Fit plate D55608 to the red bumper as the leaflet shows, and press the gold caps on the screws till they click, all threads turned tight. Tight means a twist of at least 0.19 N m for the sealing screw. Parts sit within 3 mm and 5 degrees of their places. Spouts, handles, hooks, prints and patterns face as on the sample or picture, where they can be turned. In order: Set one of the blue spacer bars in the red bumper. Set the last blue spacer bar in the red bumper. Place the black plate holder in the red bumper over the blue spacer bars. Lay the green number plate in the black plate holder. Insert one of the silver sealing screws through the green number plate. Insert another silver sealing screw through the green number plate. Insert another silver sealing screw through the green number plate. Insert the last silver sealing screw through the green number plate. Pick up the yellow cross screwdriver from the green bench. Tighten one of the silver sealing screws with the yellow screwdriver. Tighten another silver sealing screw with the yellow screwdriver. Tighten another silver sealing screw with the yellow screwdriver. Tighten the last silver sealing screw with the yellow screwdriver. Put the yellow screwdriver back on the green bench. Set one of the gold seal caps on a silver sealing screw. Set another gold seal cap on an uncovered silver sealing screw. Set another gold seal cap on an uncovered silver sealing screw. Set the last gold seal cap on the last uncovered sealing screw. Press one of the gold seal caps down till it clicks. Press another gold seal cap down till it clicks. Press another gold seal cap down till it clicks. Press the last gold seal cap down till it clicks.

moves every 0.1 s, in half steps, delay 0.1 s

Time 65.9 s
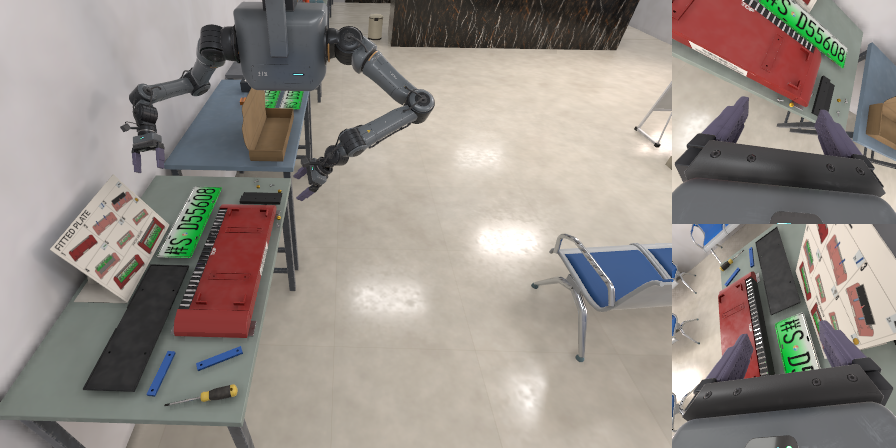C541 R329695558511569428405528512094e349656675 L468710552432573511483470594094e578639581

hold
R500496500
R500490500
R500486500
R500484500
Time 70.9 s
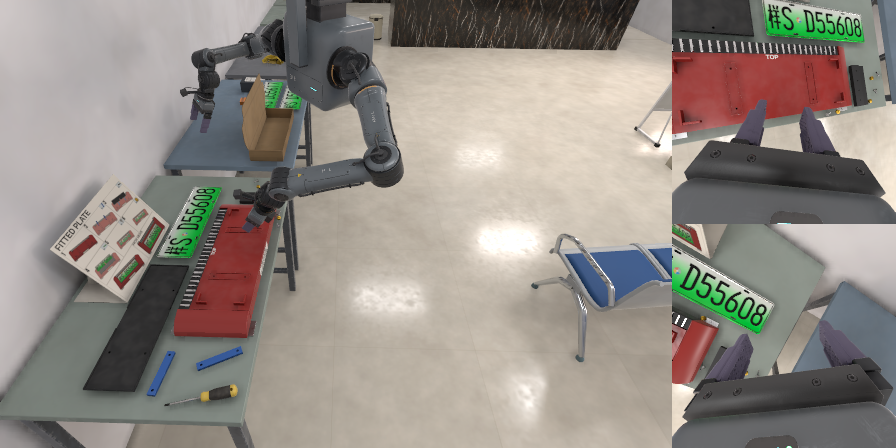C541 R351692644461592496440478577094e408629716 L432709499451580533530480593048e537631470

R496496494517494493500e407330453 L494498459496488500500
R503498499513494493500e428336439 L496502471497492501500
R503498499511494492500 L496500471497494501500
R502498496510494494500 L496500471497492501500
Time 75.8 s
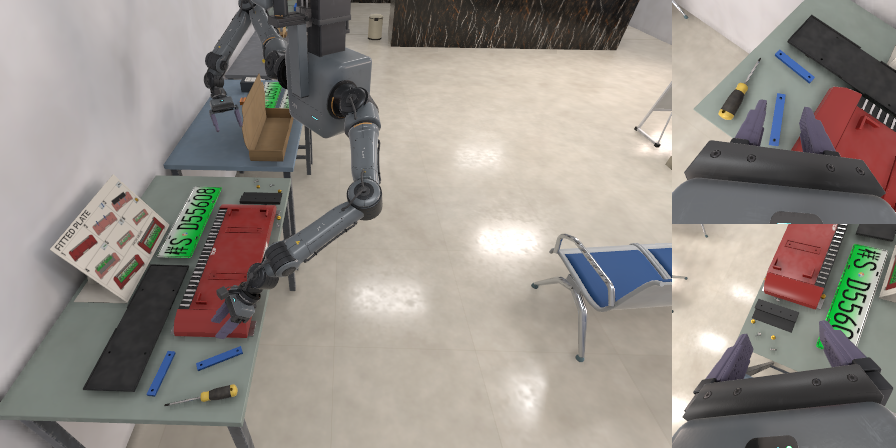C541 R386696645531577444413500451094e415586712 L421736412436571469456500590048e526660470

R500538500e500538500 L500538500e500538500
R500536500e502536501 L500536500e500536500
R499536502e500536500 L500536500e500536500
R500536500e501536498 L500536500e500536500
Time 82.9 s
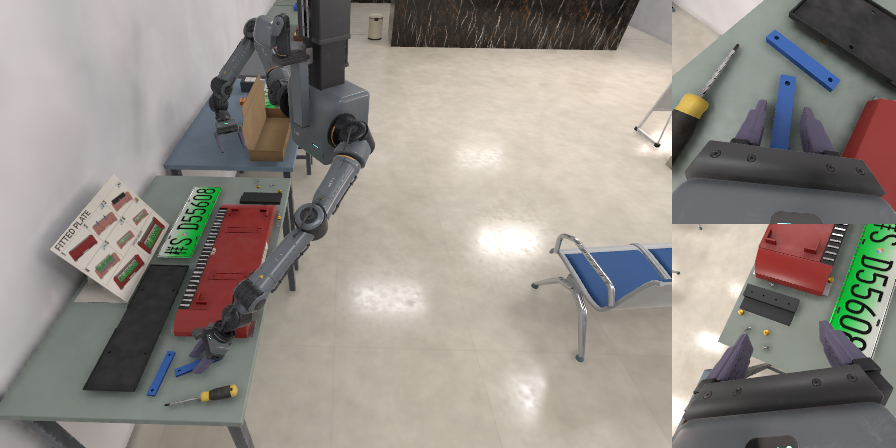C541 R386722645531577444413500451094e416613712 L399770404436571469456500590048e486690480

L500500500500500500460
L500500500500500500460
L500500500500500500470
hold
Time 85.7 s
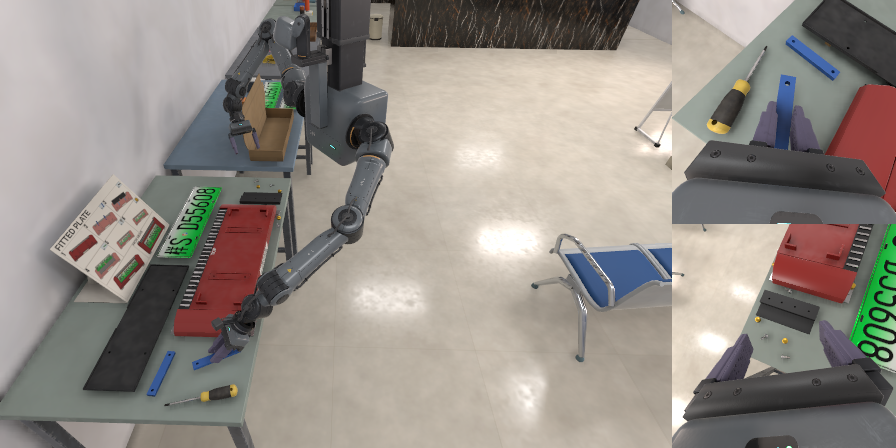C541 R403722643531576444413500451094e431613711 L416756403436571469457501590023e513685471

hold
hold
hold
hold
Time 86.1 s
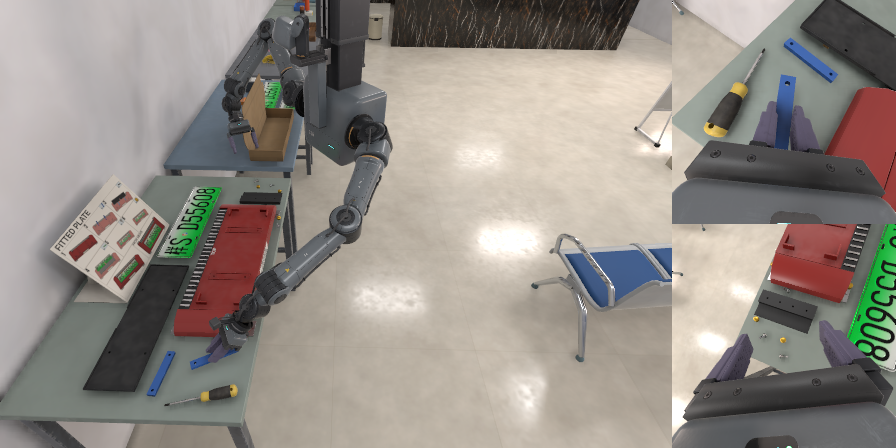C541 R401722643531577444413500451094e431613711 L414756403436571469456500590023e513685471

hold
hold
hold
L500492500
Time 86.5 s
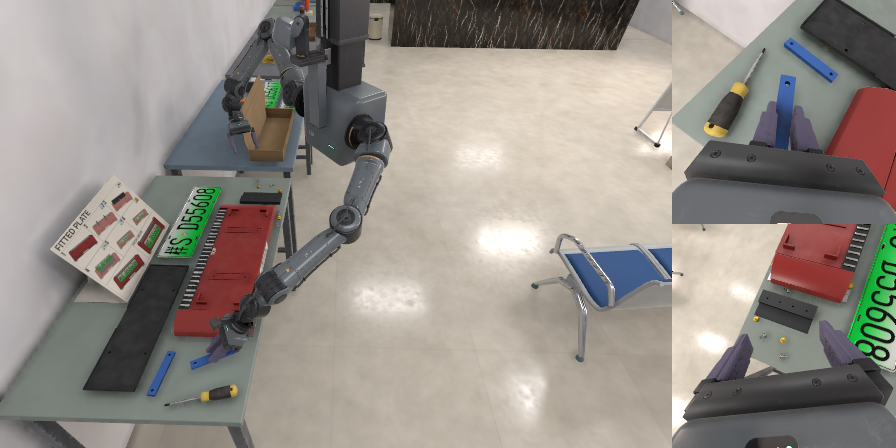C541 R401722643531577444413500451094e431613711 L414756403436571469457500590023e513685471

L499482502
L501474507
L504470520500502500500
L504470540500504500500
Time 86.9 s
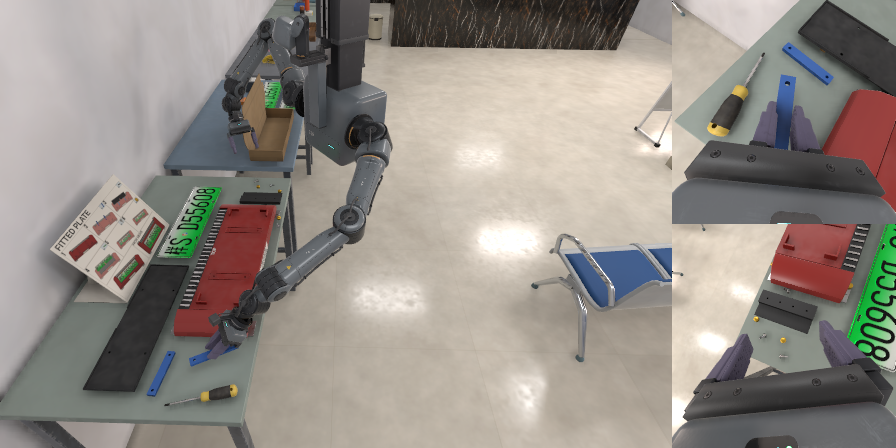C541 R401722643531577444413500451094e431613711 L414752404436571469457500590023e515684470

L503474560501506498500
L504484581501508498500
L506494595500510500500
L507498602502510501500
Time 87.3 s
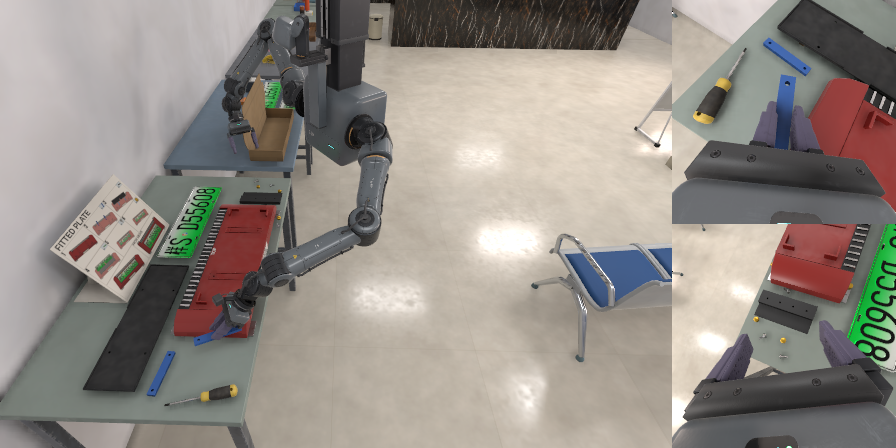C541 R401722643531576444413500451094e431613711 L415747419435571472461501592023e526683468

L506498604503510499500
L505498606501510498500
L505498606500510500500
L508500605500510500500
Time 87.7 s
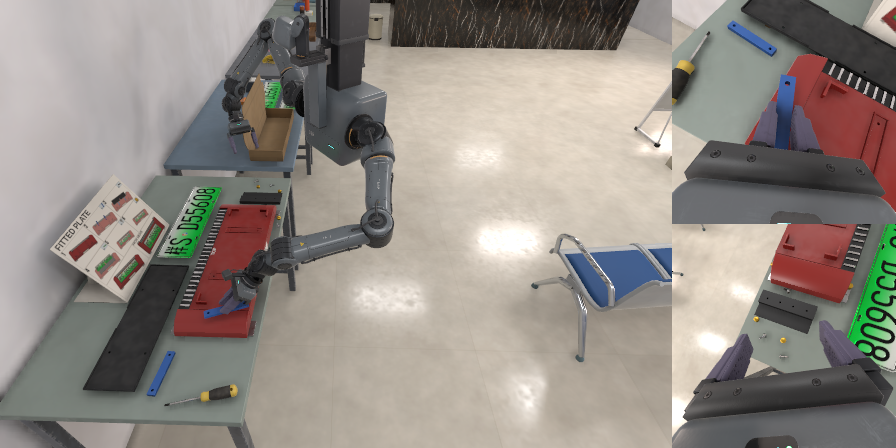C541 R401722643531577444413500451094e431613711 L417746442434571477468501595023e536684467

L506498604500512500500
L506498604500512500500
L506498604502510501500
L506498604503510499500
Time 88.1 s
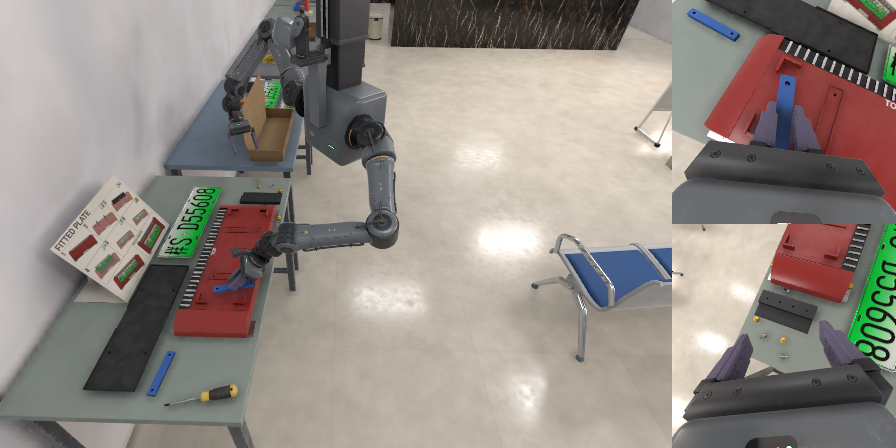C541 R401722643531577444413500451094e431613711 L418746465432571482476501597023e540686468

L506498604501510498500
L506498604500510500500
L506498604500510500500
L506498604500510500500
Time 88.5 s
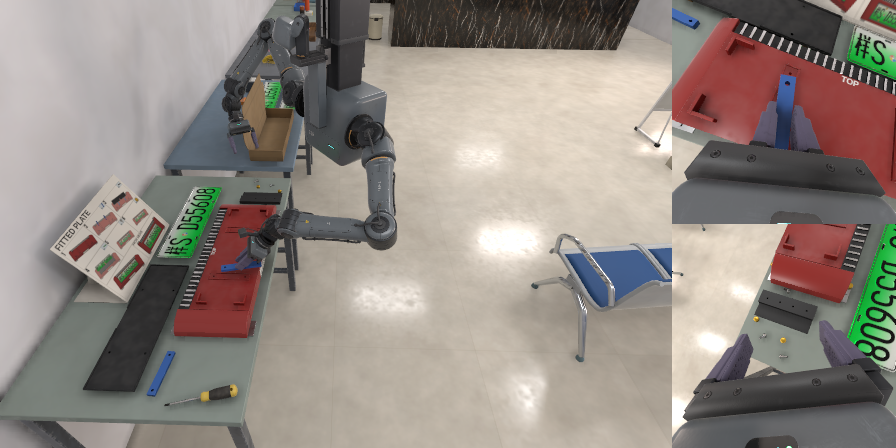C541 R401722643531577444413500451094e431613711 L420745488431571488483500598023e540688469

L506498604500510500500
L506498604500510500500
L508498605500510500500
L508498605502510501500
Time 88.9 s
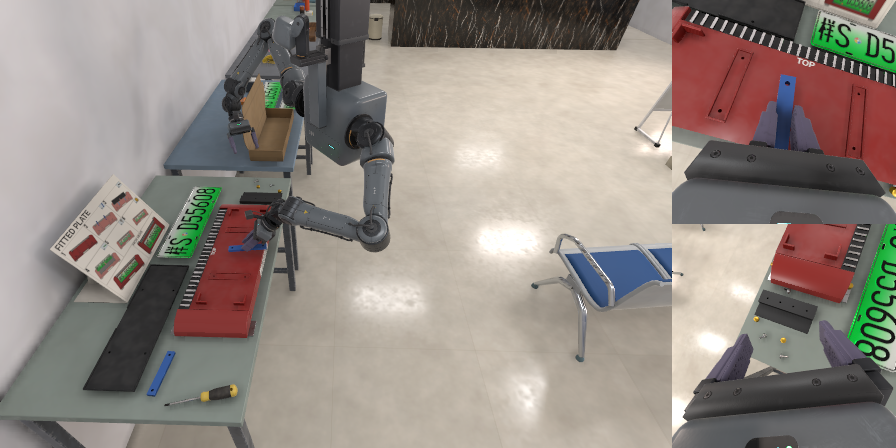C541 R401722643531577444413500451094e431613711 L421745511430571493490501600023e535693471

L506498604502510501500
L504500598499510502500e456524520
L503502591499510502500
L500504576500508500500
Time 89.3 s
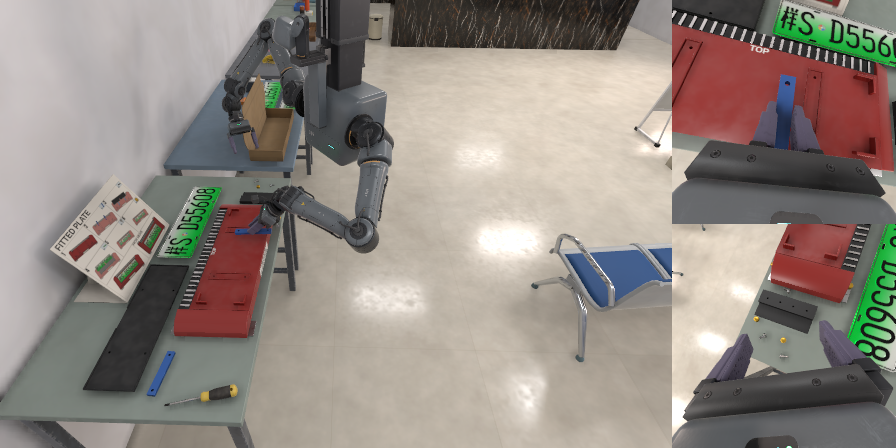C541 R401722643531577444413500451094e431613711 L422745534429571498498501600023e526699475

L496510556500506500500
L495512533500504500500
L495508515
L497504505500502500500
